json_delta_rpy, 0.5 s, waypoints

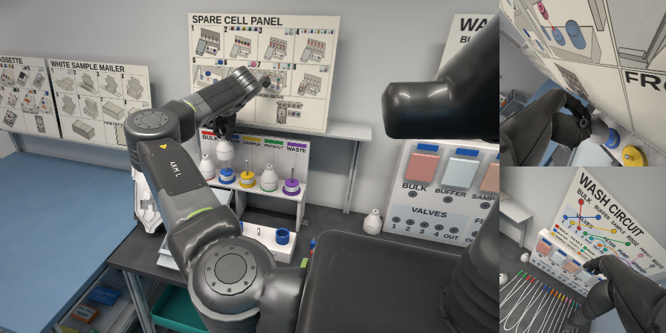R 449 -227 1345, 0 0 -100, 100 0 0, 96, tips 15 -12 123, 21 106 124, 4 106 125, -13 107 122, -28 104 102. L 599 493 1126, 8 4 -100, -44 -90 -7, 11, tips 15 -31 124, 24 -55 126, 6 -60 125, -10 -43 56, -22 -42 51. Base. Camera -209 125 1567, 80 28 -53, 32 -95 -2

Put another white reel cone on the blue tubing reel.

{"right": {"position": {"x": 1.0, "y": 0.3, "z": -0.3}, "rotation": {"roll": 0.0, "pitch": -0.2, "yaw": 0.0}}, "left": {"position": {"x": 1.3, "y": 0.7, "z": -56.2}, "rotation": {"roll": -0.4, "pitch": 0.3, "yaw": -0.4}, "grip": 0.00, "thumb": {"thumb_x": 1.7, "thumb_y": -11.6, "thumb_z": -3.4}, "index": {"index_x": -1.5, "index_y": 5.7, "index_z": -2.0}, "middle": {"middle_x": -0.1, "middle_y": 5.7, "middle_z": -2.7}, "ring": {"ring_x": -0.1, "ring_y": 0.6, "ring_z": 0.2}, "little": {"little_x": 0.5, "little_y": 0.4, "little_z": 0.4}}, "base": {"forward": 0.0, "left": -0.2, "turn_left": 0.0}}
